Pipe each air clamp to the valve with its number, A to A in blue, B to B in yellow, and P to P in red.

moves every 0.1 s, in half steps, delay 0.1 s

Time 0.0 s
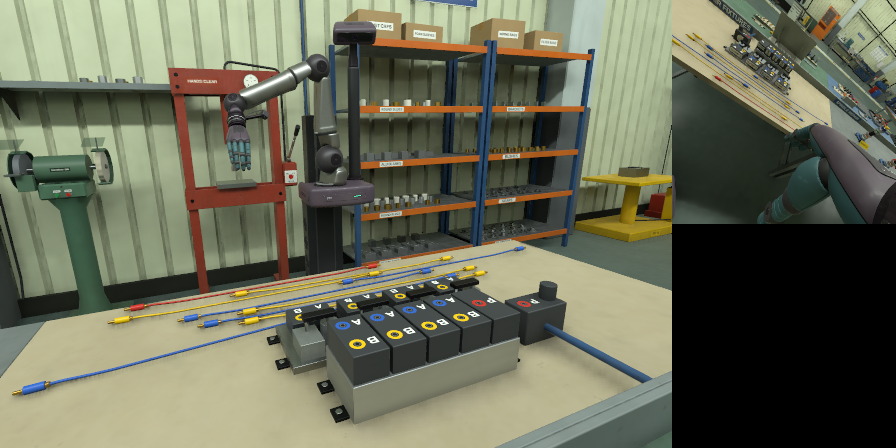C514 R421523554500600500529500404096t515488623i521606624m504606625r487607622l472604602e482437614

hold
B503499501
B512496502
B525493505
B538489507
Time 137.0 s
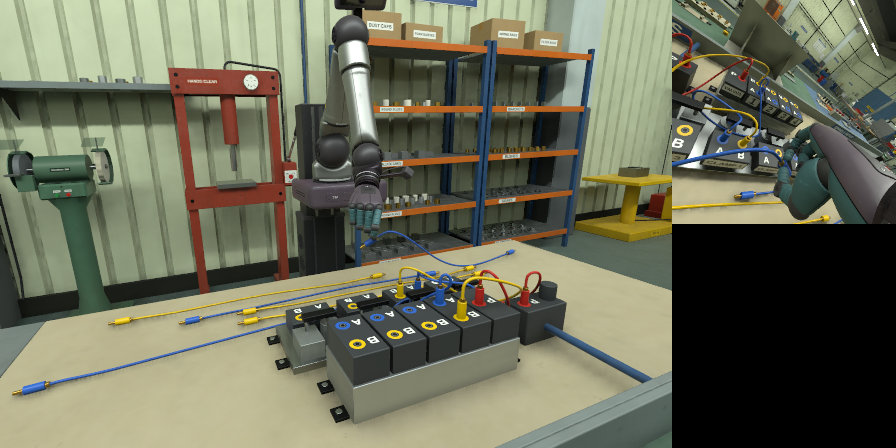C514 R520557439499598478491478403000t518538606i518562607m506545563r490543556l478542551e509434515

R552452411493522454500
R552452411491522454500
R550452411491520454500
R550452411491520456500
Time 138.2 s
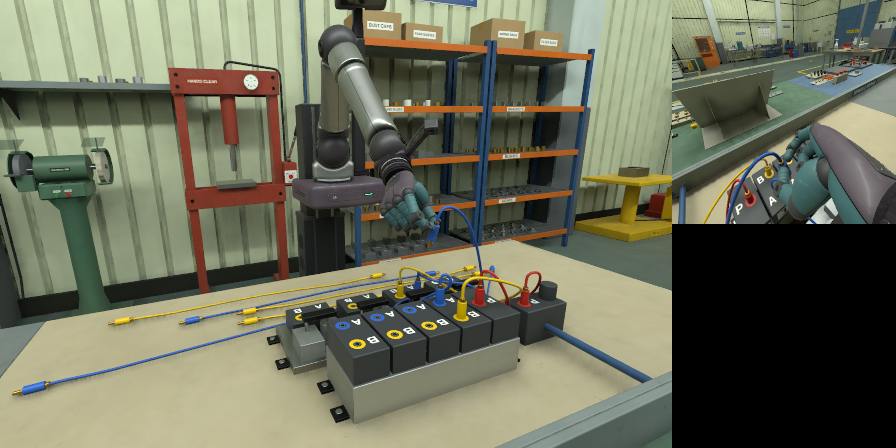C514 R538542391556571457444493417000t518538606i518562607m506545563r490543556l478542551e496448494

R433572449493516465500
R447584465494512477500
R469580481496506487500
R485568494
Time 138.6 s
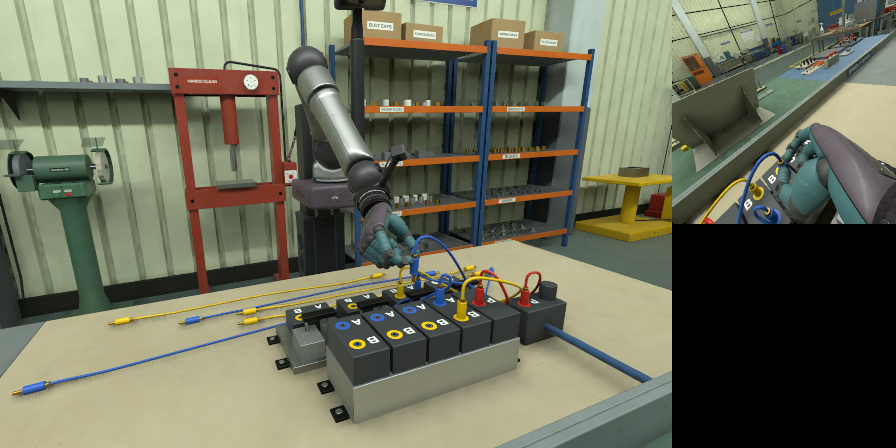C514 R529554383563560450437501422000t518538606i518562607m506545563r490543556l478542551e479462483

R496542499
R499520504
hold
hold
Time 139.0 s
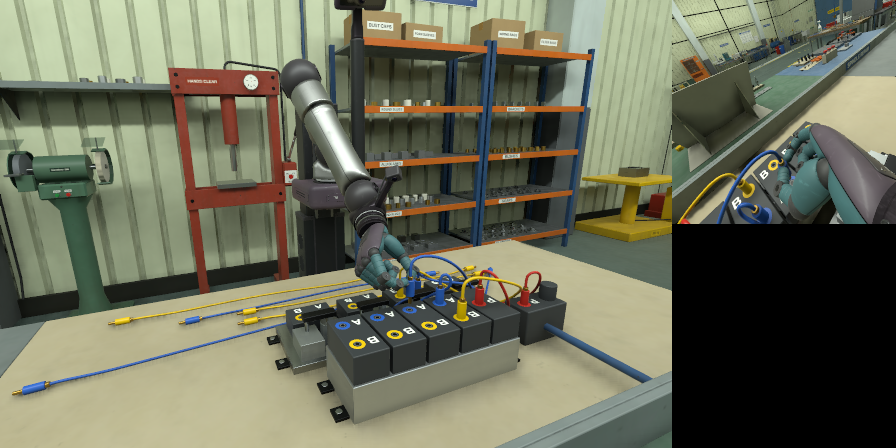C514 R528560382563559450437501422000t518538606i518562607m506545563r490543556l478542551e477467481

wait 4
R502498502
hold
hold
hold
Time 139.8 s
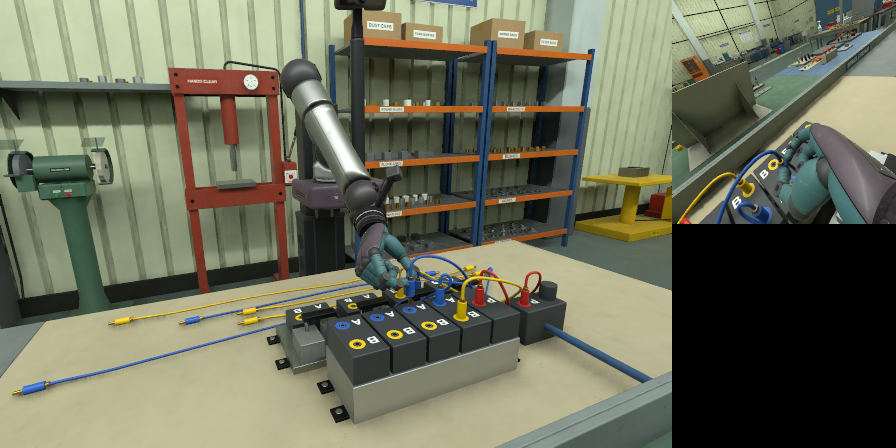C514 R528560383563559450437501422000t518538606i518562607m506545563r490543556l478542551e478467481

R500504502
R499512504
R499516504
R500516502
R500514502
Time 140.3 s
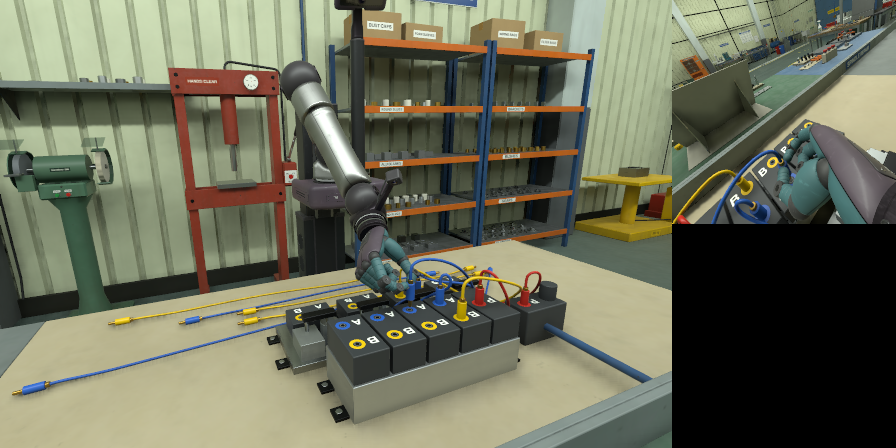C514 R528562383563559450437501422000t518538606i518562607m506545563r490543556l478542551e477469480

R500512502
R500510502
R499508504
R499510504
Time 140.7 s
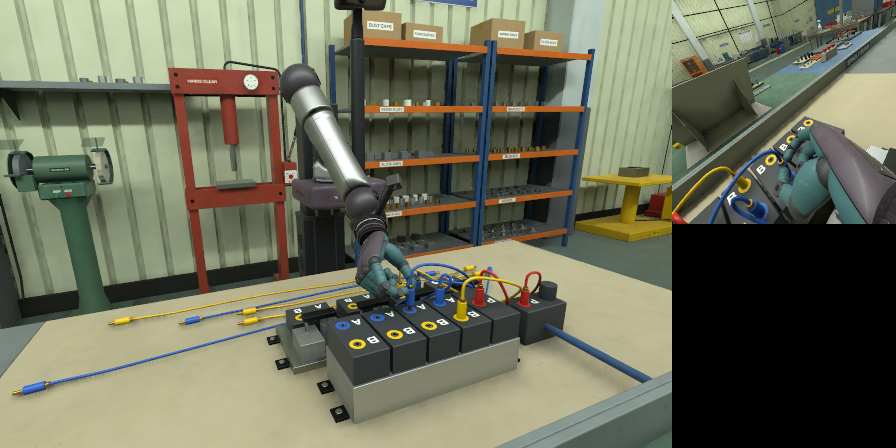C514 R528564383563559449437501422000t518538606i518562607m506545563r490543556l478542551e477470479

R499510504
R501512504
R501514504
R501516504
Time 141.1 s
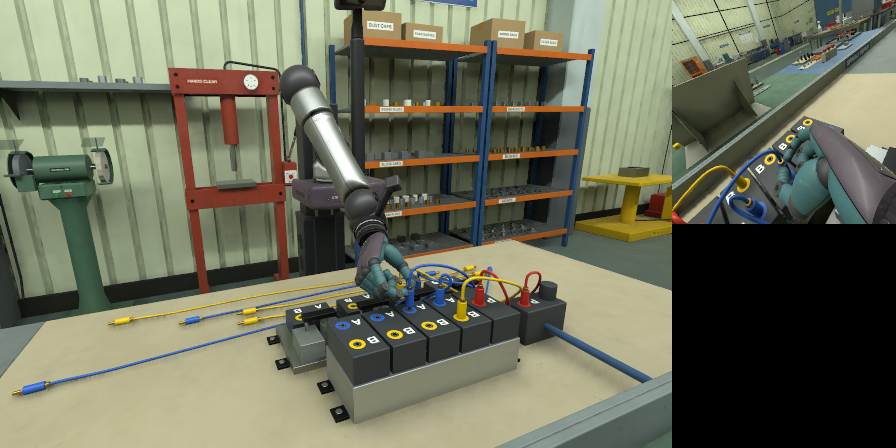C514 R528565383563559449437501423000t518538606i519562607m506545563r490543556l478542551e477471478

R501514504
hold
Rt504525479i507470477r500501500
Rt504521483i506475482
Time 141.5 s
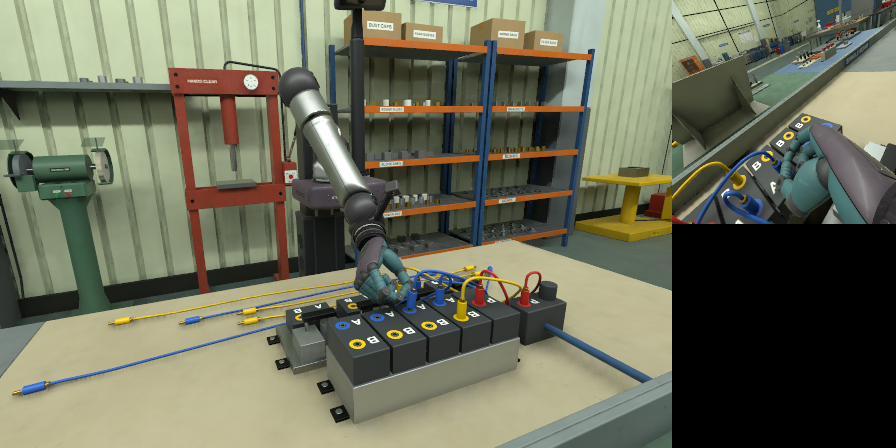C514 R528567383563559449437501423000t519545602i519555604m506545563r490543556l478542551e476472478

hold
Rt499498505i500498504m500499512r500497510l501497509
Rt499498504i500498503
R508498501t499485504i498509502
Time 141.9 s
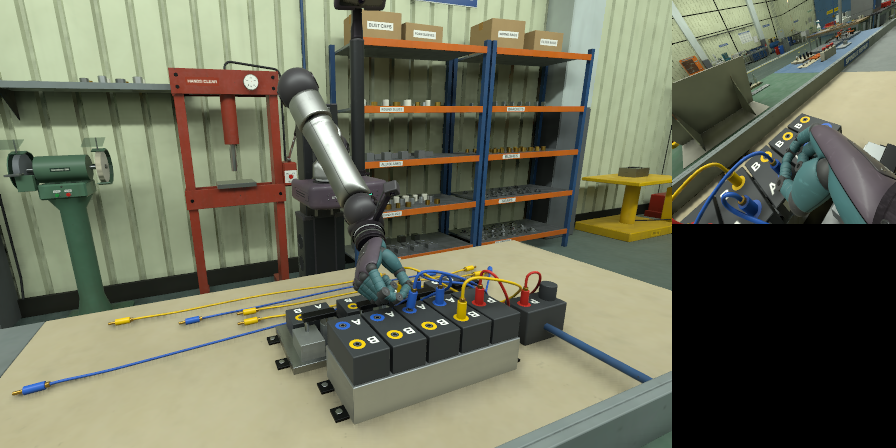C514 R527566383563559449437501423000t518544605i519555607m507543572r490540563l479539558e476472478

R510494502i499510500m500500502l500500502
R510490502t500486503i498510500
Rt500495500i499504500
R498490502i499500500
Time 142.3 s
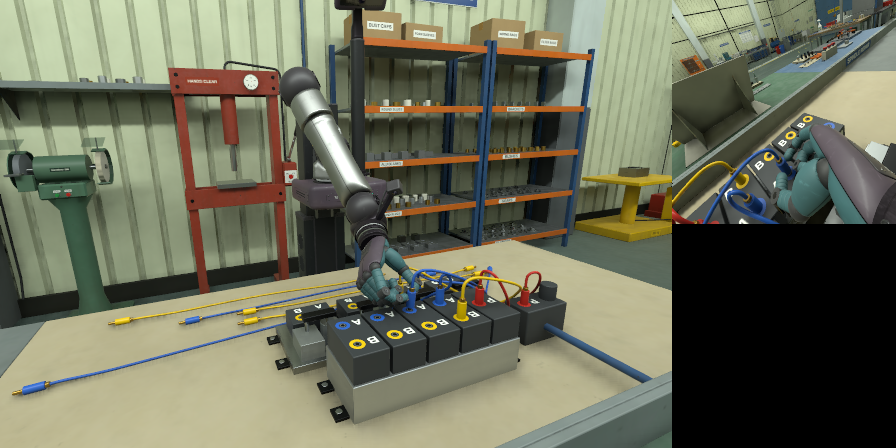C514 R529566383563559450437501422010t517530607i517565608m507543574r490540566l478539560e477471478

R496488497t500501499i500498500
R497484493495500503500m500501501
R499478492486500510500
R499478494484500514500
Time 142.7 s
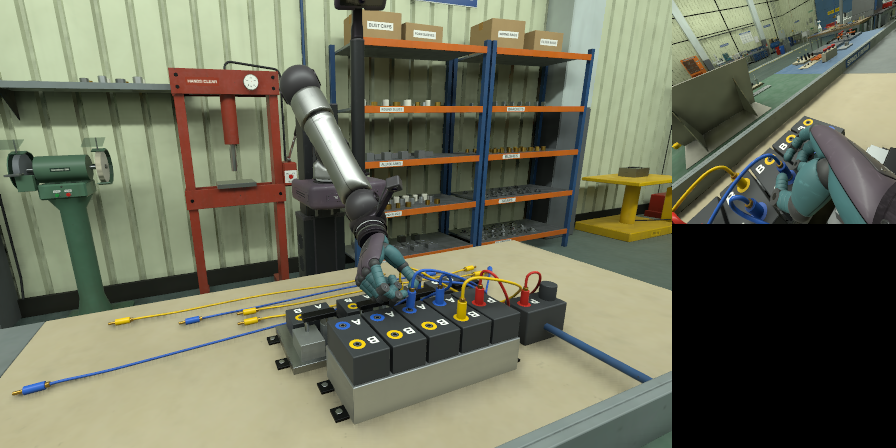C514 R528563382562559448437498422008t517530606i518564608m507544574r490540566l478539560e477470479

R501484496
R500492500493500505500
hold
R500498502
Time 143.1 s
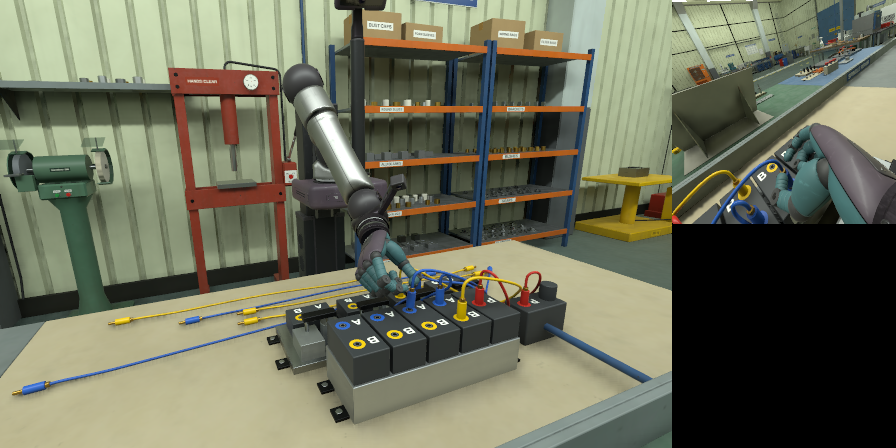C514 R528562381559559445437491423008t517530606i518564608m507544575r490540566l478539560e479470478

hold
Rt500504500i500495500
R502498502
R502500502i500495500
Rt500502500i500497500
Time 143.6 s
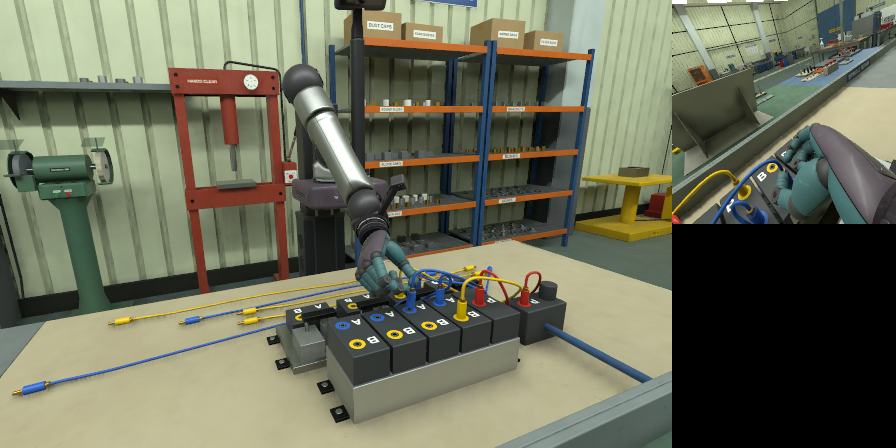C514 R528562381559559445437491423003t517534606i518559608m507544575r490540566l478539560e479470478

Rt500502500
R500502502t500502500
R500506502t500499499i500498499m500500499
R500512502t501504497i501493496m500500497r500500498l501500498
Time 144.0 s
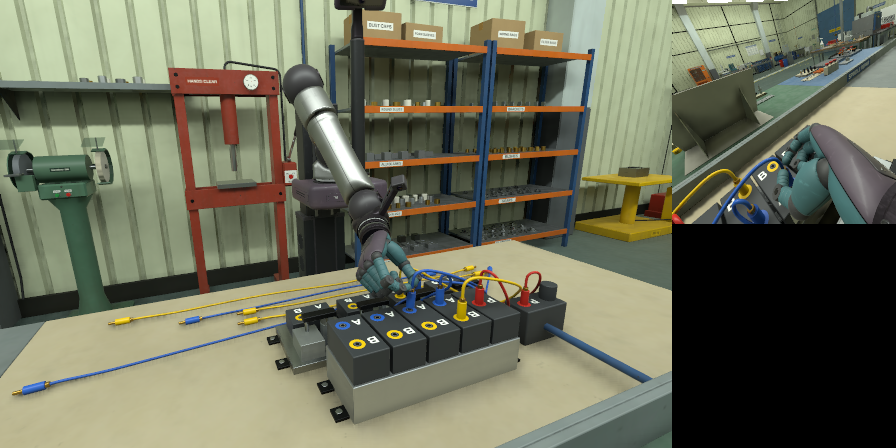C514 R528562381559559445437491423000t517536607i518557608m507544575r490540566l478539560e479471478

R500518502t501509495i502489494r500500497l501500497
R500524502t500510495i502489494m500500497
R499530504i502490495m500500497r500500497l501500497
R501536504t499509496m500500497r500500497
